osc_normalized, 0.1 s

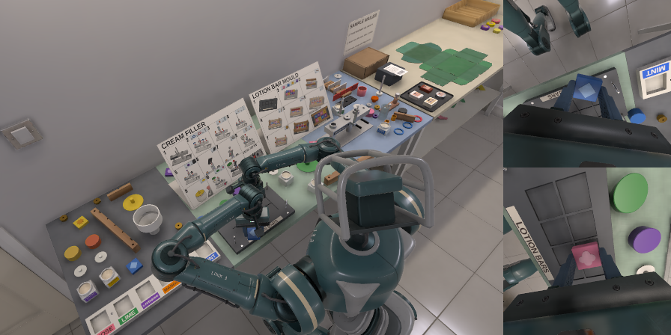R 461 25 54, 0 0 -100, 100 0 0, 43. L 331 120 100, 0 0 -100, 58 82 0, 43. Base. Camera -143 440 1056, 56 -39 -73, -61 -79 -5

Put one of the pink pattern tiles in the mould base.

[0.000, 0.000, -0.016, 0.000, 0.000, 0.000, 0.38, 0.000, 0.000, 0.000, 0.000, 0.000, 0.000, 0.38, 0.000, 0.000, 0.000]
